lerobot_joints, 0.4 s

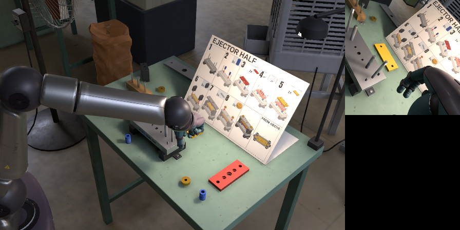R joints 18 22 -3 86 42 58 -78, 579 -65 145, 2 3 -100, 77 64 4, 38, tips 15 20 124, 24 74 125, 6 73 125, -10 40 66, -21 39 60. Torso joints 555. Base. Camera 153 -757 918, 37 67 -64, 87 -49 0
{"j1.pos": 17.7, "j2.pos": 21.7, "j3.pos": -2.6, "j4.pos": 86.1, "j5.pos": 41.5, "j6.pos": 58.0, "j7.pos": -78.2, "grip.pos": 40, "thumb_x.pos": 15.1, "thumb_y.pos": 20.3, "thumb_z.pos": 124.3, "index_x.pos": 24.1, "index_y.pos": 73.5, "index_z.pos": 125.0, "middle_x.pos": 6.3, "middle_y.pos": 73.2, "middle_z.pos": 125.5, "ring_x.pos": -9.9, "ring_y.pos": 40.1, "ring_z.pos": 66.0, "little_x.pos": -21.5, "little_y.pos": 39.3, "little_z.pos": 59.9, "t1.pos": 554.7, "forward.pos": 0.0, "left.pos": 0.0, "turn_left.pos": 0.0}

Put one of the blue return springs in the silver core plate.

{"j1.pos": 25.4, "j2.pos": 26.8, "j3.pos": -5.7, "j4.pos": 88.1, "j5.pos": 45.8, "j6.pos": 51.2, "j7.pos": -81.6, "grip.pos": 39, "thumb_x.pos": 15.1, "thumb_y.pos": 20.9, "thumb_z.pos": 124.2, "index_x.pos": 24.1, "index_y.pos": 73.6, "index_z.pos": 125.0, "middle_x.pos": 6.7, "middle_y.pos": 72.7, "middle_z.pos": 125.5, "ring_x.pos": -10.0, "ring_y.pos": 40.2, "ring_z.pos": 65.9, "little_x.pos": -21.3, "little_y.pos": 39.3, "little_z.pos": 60.0, "t1.pos": 554.7, "forward.pos": 0.0, "left.pos": 0.0, "turn_left.pos": 0.0}
